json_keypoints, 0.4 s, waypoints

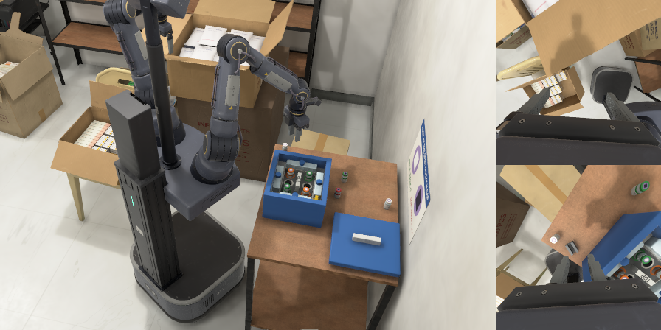R 396 -269 167, 1 0 -100, -26 -97 0, 35. L 311 456 292, 0 0 -100, 0 -100 0, 110. Base. Camera -754 -1111 1436, 51 48 -72, 71 -71 2
{"right": {"points": [395.8, -268.5, 287.3, 403.7, -241.9, 167.3, 389.2, -295.5, 167.3]}, "left": {"points": [311.3, 455.7, 412.0, 311.2, 390.7, 292.0, 311.2, 520.7, 292.0]}, "base": [0.0, 0.0, 0.000]}

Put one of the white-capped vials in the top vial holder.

{"right": {"points": [432.5, -198.9, 203.5, 440.6, -171.8, 83.6, 426.1, -225.3, 83.3]}, "left": {"points": [311.3, 456.1, 411.4, 311.2, 391.0, 291.4, 311.2, 521.0, 291.4]}}
